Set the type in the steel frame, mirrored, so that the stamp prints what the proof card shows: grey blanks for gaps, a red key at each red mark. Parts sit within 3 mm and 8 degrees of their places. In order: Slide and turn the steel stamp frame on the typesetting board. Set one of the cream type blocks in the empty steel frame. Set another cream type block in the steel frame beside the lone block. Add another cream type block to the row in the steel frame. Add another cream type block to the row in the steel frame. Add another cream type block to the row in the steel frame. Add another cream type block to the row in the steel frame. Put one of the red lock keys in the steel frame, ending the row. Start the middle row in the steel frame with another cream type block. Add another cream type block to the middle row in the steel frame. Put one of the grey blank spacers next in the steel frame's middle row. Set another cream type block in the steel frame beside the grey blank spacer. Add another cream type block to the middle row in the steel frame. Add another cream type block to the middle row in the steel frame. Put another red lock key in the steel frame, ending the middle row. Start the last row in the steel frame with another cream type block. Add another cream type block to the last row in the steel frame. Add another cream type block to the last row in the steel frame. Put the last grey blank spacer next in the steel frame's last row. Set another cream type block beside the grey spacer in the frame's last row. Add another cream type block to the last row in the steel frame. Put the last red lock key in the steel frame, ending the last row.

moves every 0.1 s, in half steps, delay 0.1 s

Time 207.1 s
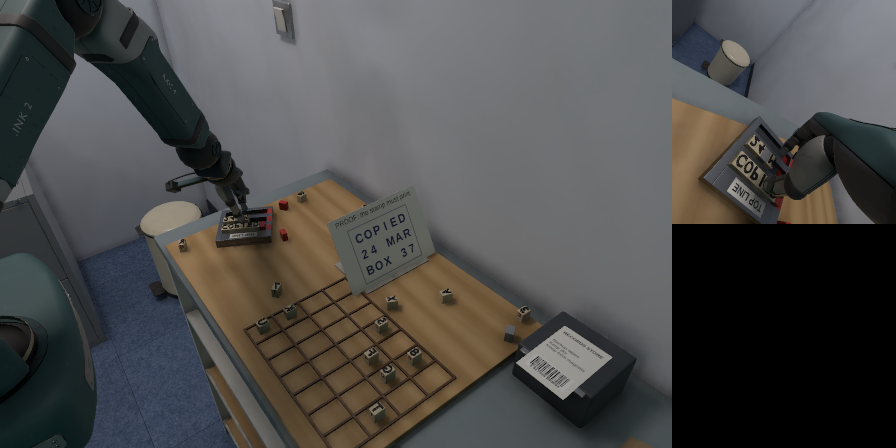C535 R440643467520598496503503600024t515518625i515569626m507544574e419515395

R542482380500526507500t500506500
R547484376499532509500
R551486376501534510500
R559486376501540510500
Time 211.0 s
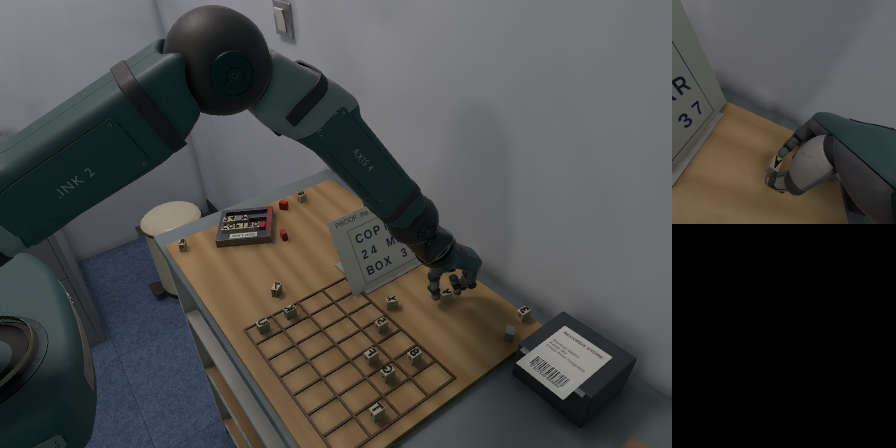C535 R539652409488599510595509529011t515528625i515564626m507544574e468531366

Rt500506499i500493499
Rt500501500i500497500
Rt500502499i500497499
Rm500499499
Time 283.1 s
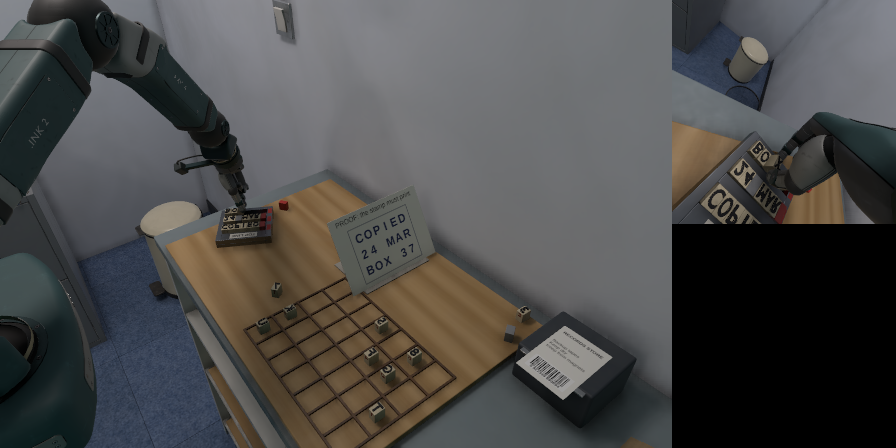C535 R435648486520597484491518598009t515528624i515561626m507544572e417530405

R498504492523504498500
R498502492525504497500
R500502493
hold
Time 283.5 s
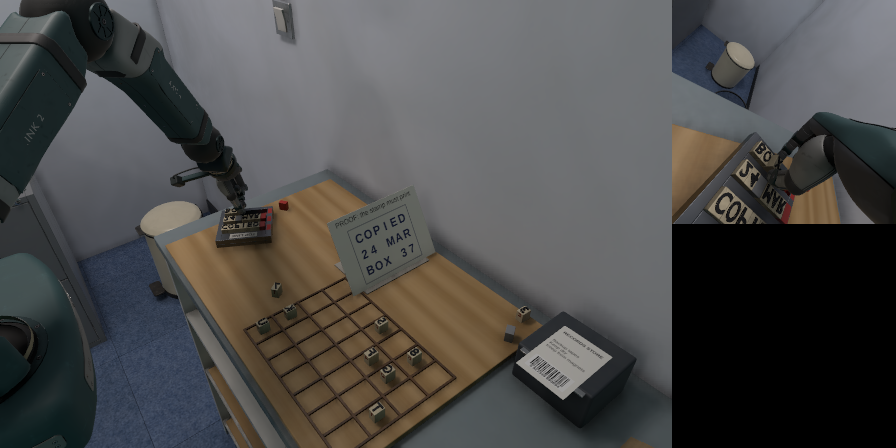C535 R435649485522598497494504600008t515529624i515561626m507544572e416527404

R501502498500500500500
hold
Rt501501500i500499500
R498500499
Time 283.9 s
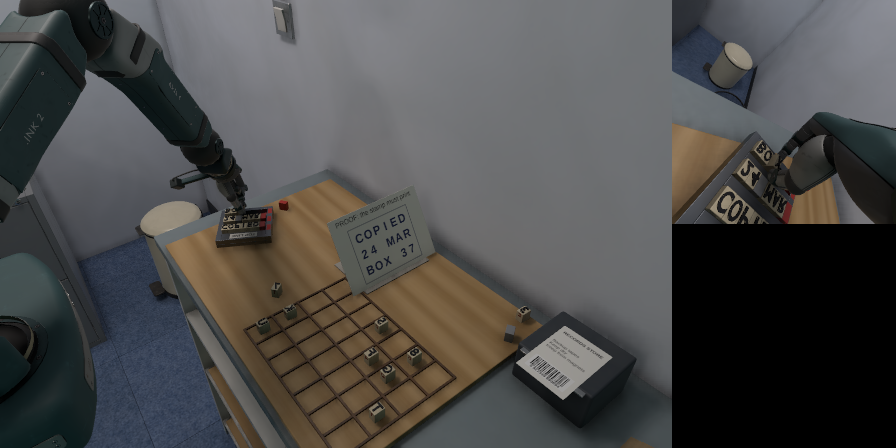C535 R435649485522598497494504600008t515530624i515562626m507544572e416527404

Rt500498500i500501500
Rt500496500i500503500
Rt500495500
hold
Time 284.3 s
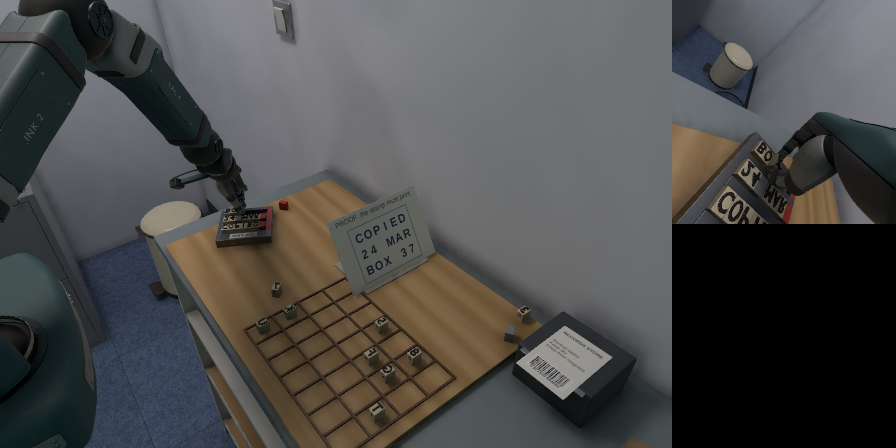C535 R435649485522598497494504600010t515529623i515564626m507544572e416527404

Ri500502500
Rt500495501
Rt500494501
Rt500493501
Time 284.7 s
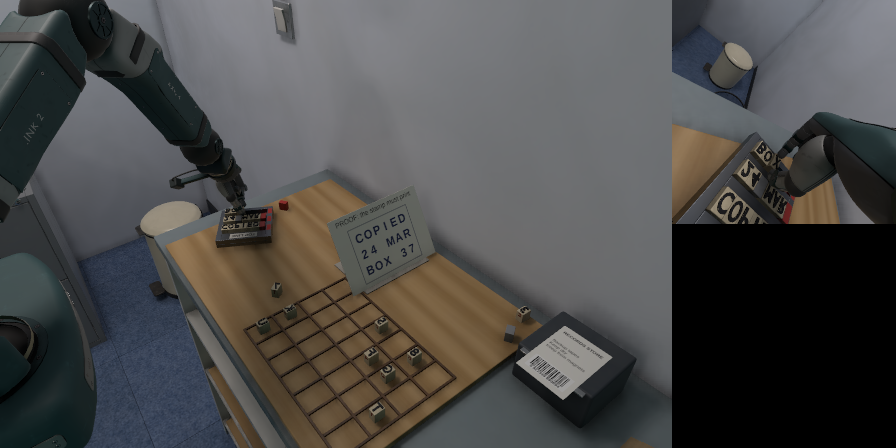C535 R435649485522598497494504600012t515528623i515566626m507544572e416527404

hold
Rt501492501
hold
R502498497t501490501i500501499
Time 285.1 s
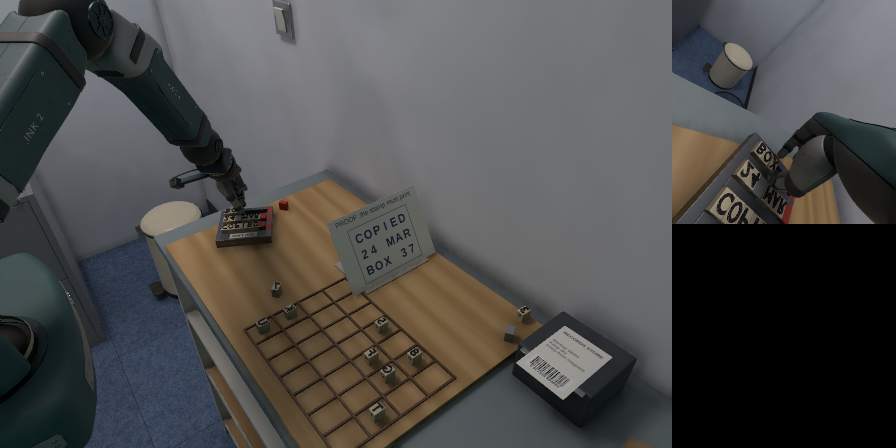C535 R435649486522598497494504600013t515527623i515566626m507544572e416527404

R503486492t500489502
R504472479
R512470444501502498500t500490501
R523472411502504497500t500503500i500503501m500500501
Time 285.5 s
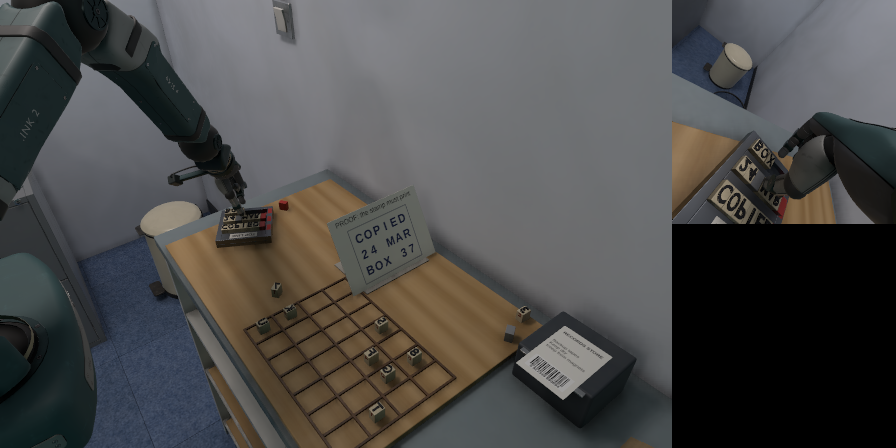C535 R436644480522597497495504600023t515517625i515567625m507544572e416521401

R531478387500506496500t500507499i500502500m500500502
R536480379500508496500
R541484375500510496500
R542484373499510494500t500502500
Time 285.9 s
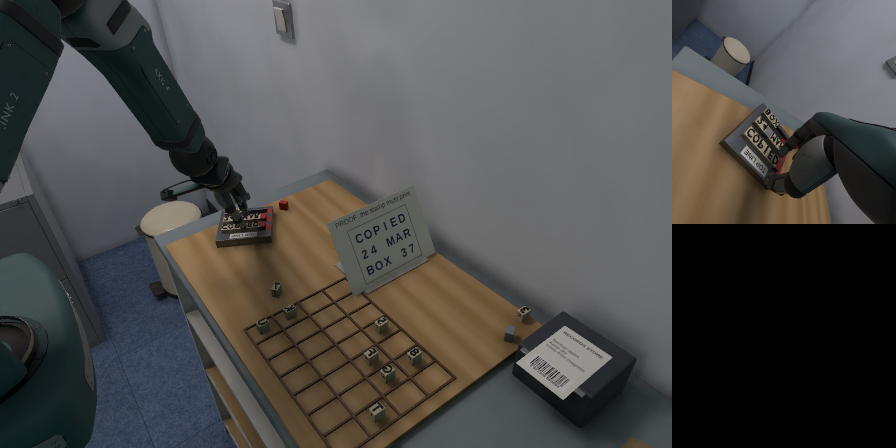C535 R443640456525597498500502600017t515524624i516569625m507544574e420509390

R541486370498510492500
R543486371498510492500
R545486372498512492500
R548488374497512489500
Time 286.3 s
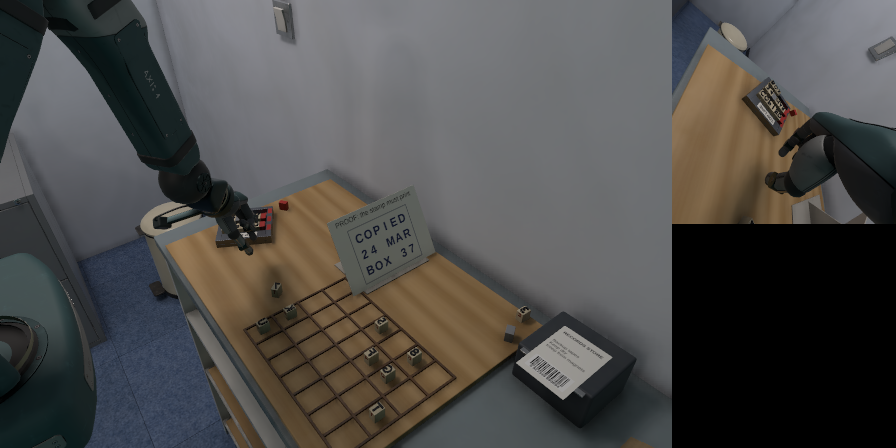C535 R450637430530595495508503600016t515525624i516569625m507544574e424501379

R558490378497514489500
R569492385496518488500
R591496404494520487500
R610500423495520485500
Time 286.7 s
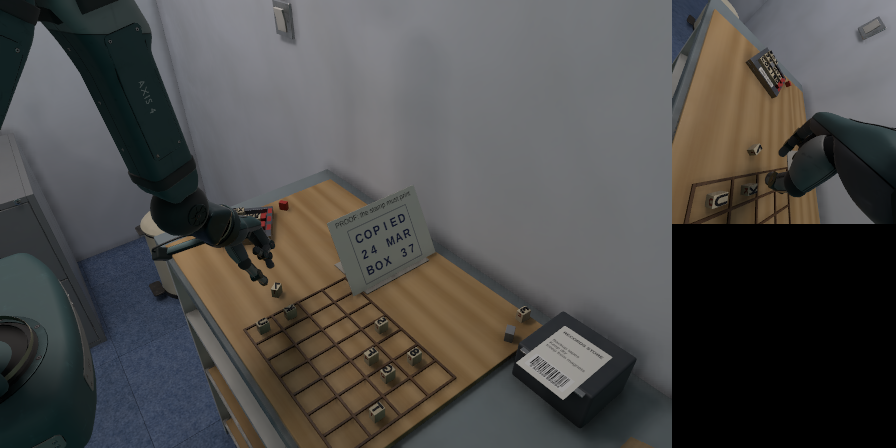C535 R464635407537592490519503598016t515525624i516569625m507544574e431498370

R623506443494518487500
R633510458494516487500
R637512470493514489500
R640512477495514490500
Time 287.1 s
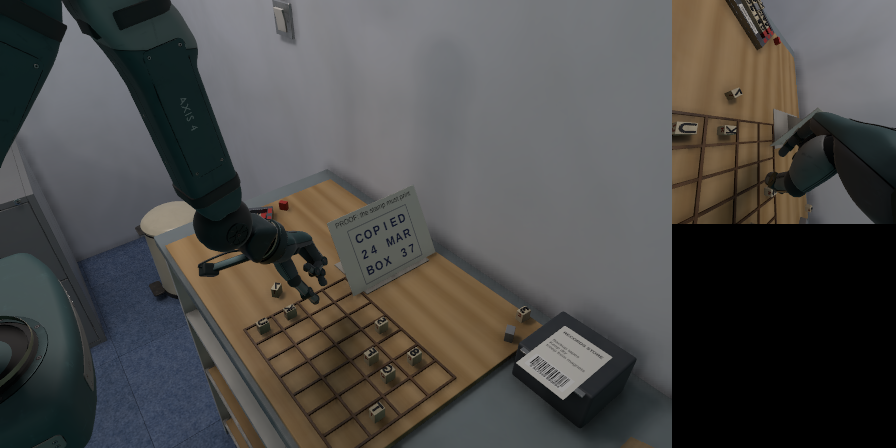C535 R492637398543588480532505595016t515525624i516569625m507544574e443502365

R640512479494512491500
R639512478494510491500
R636514479494510491500
R636514479495510492500
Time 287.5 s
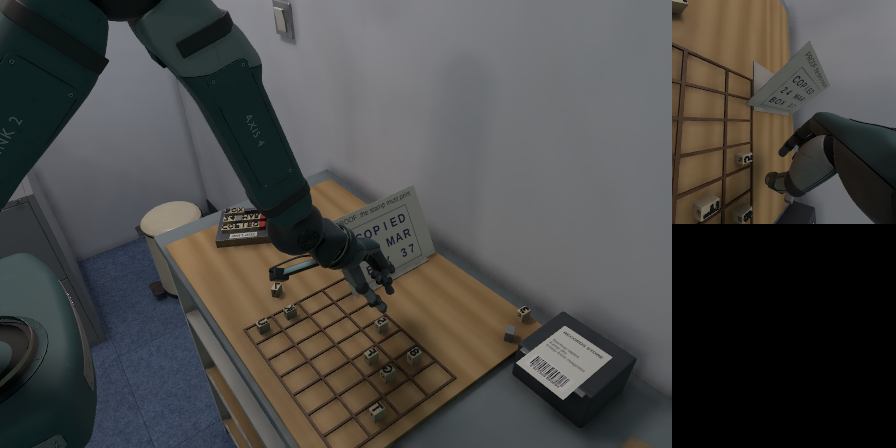C535 R520640393546585473540507592016t515525624i516569625m507544574e454510362

R636516479495510492500
R636516479497508493500
R629516479496508495500
R618514482496506495500
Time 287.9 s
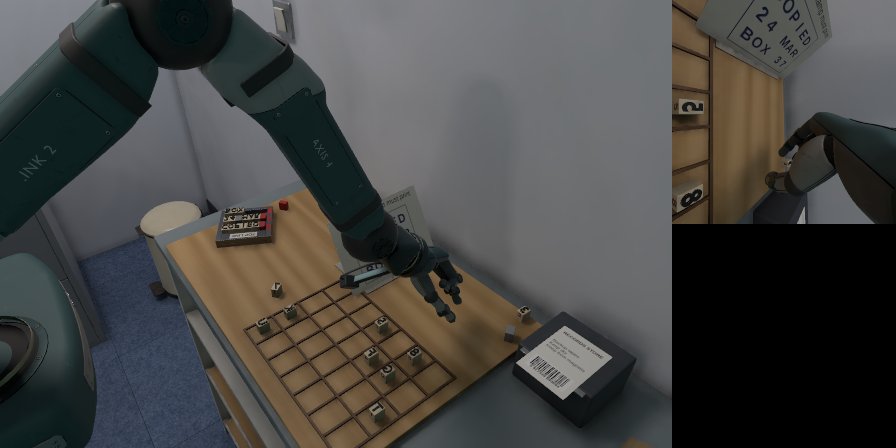C535 R543643389547583469545509589016t515525624i516569625m507544574e465521359

R596514487498504496500
R574514492499504497500
R545512495499502497500
R524512499
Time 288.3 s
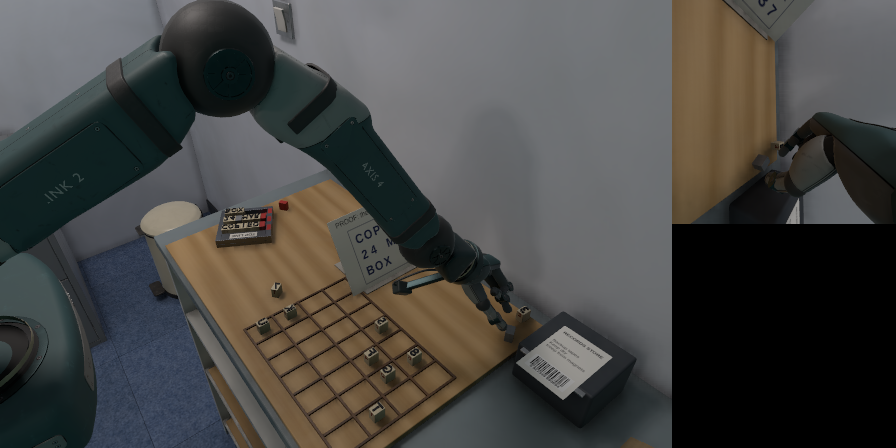C535 R559646387547581466547509588016t515525624i516569625m507544574e471530358

R511508502
hold
R502500501
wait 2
R498504499499496494500
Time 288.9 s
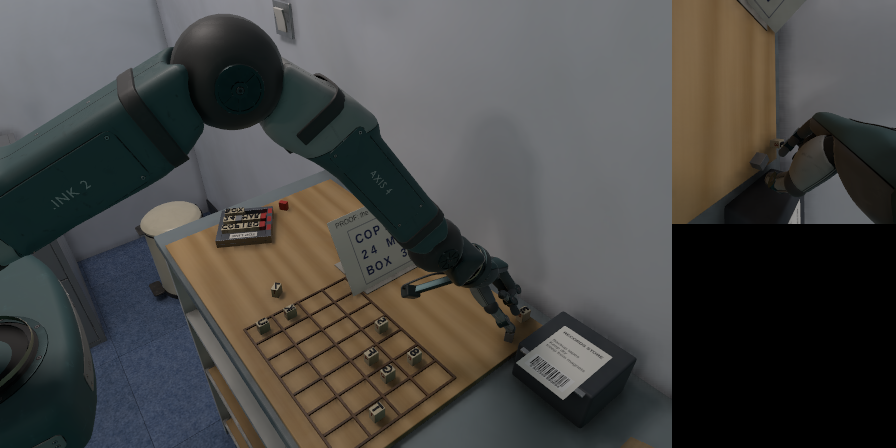C535 R561647387548581466547509588016t515525624i516569625m507544574e472532358

R496510500495492490500
R494518499493490489500
R496522500495492490500
R497524498
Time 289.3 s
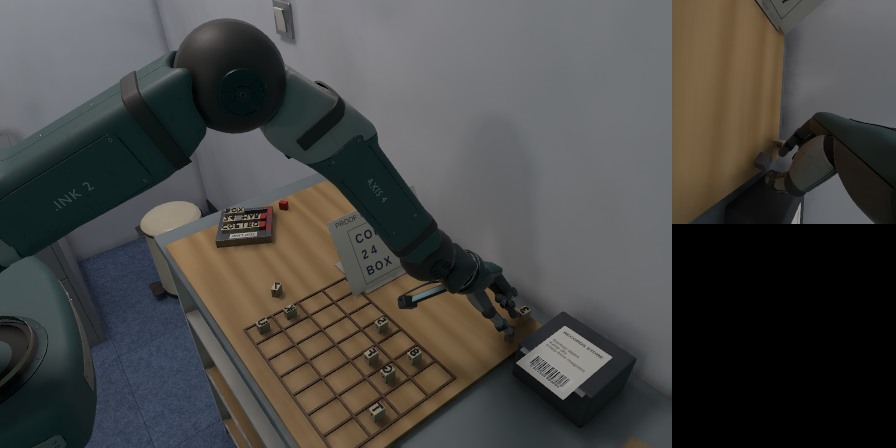C535 R560650387555576466543509590016t515525624i516569625m507544574e472534359

R498520499499498497500
R500512500
hold
hold
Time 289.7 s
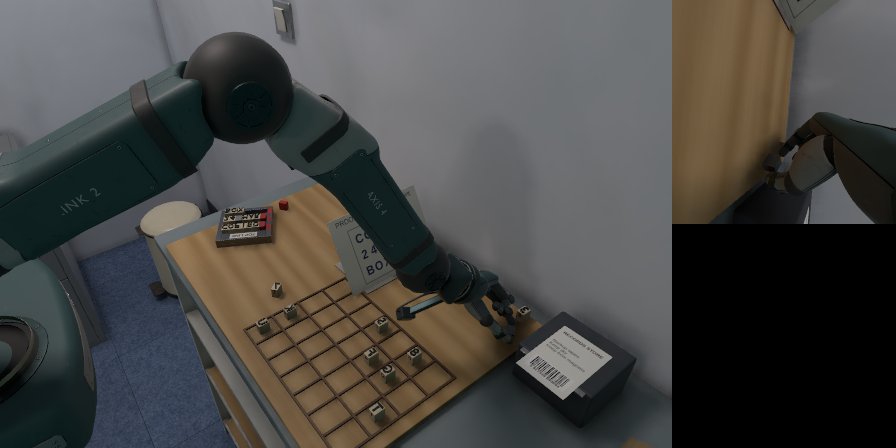C535 R560652387557575466542509590016t515525624i516569625m507544574e473536359

hold
Rt500504500i500497500
hold
Rt500504500i500497500
Rt500504500i500496500
Rt500504500
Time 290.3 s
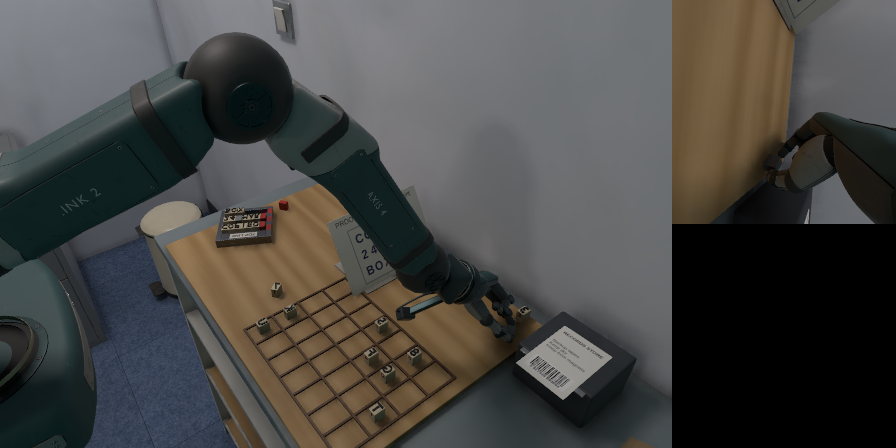C535 R560652387557575466542509590010t516529624i516565625m507544574e473536359

Ri500496500
Rt500499500i499500500
Rt500500499i500499500
Rt500502499i500498499m500500499
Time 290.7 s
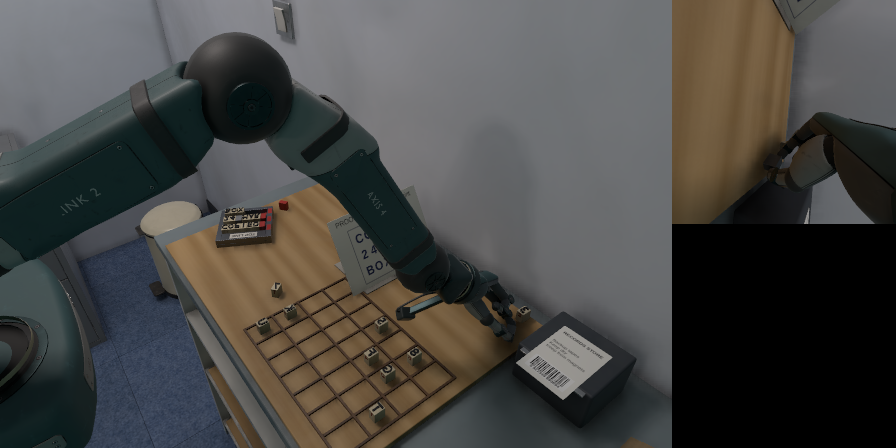C535 R560652387557575466542509590009t515530624i515564625m507544574e473536359

hold
Rt500502500m500500498
Ri500499500
hold
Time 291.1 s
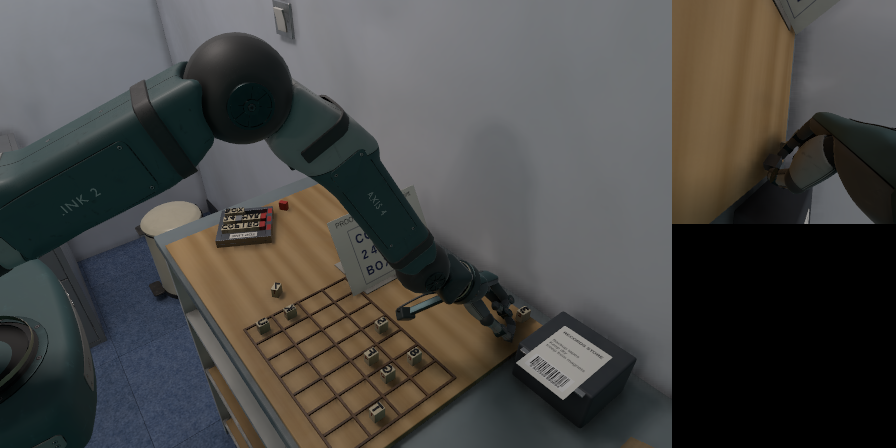C535 R560652387557575466542509590008t515531624i515564625m507544572e473536359

R497492501
R492478502i500498500
R467468508500496500500
R430470518500492500500
